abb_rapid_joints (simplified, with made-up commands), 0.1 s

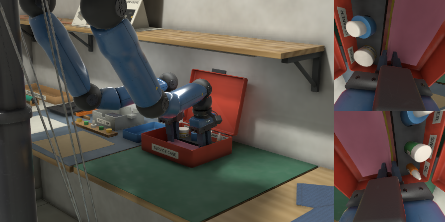R joints -24 31 62 -2 -86 -74, 599 6 816, 12 2 -99, 98 14 12, 16. L joints -6 19 81 -2 -93 -76, 575 168 816, 12 1 -99, -98 -14 -12, 16. Torso joints 688. Base. Camera -530 -1349 1425, 56 79 -26, 82 -58 0
T_ROB_R: MoveAbsJ [-23.9,31.0,61.9,-1.8,-85.9,-74.2], v10, fine, tool0;
T_ROB_R: g_MoveTo 16.3;
T_ROB_L: MoveAbsJ [-6.2,18.6,81.5,-1.6,-93.2,-75.6], v10, fine, tool0;
T_ROB_L: g_MoveTo 16.2;
Set_torso [687.8];
Set_base [0.0,0.0,0.0];

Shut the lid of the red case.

T_ROB_R: MoveAbsJ [-24.4,27.7,72.7,-2.1,-92.5,-73.9], v500, fine, tool0;
T_ROB_L: MoveAbsJ [-6.8,16.5,89.7,-2.0,-98.4,-75.3], v400, fine, tool0;
Set_base [0.2,0.0,0.0];
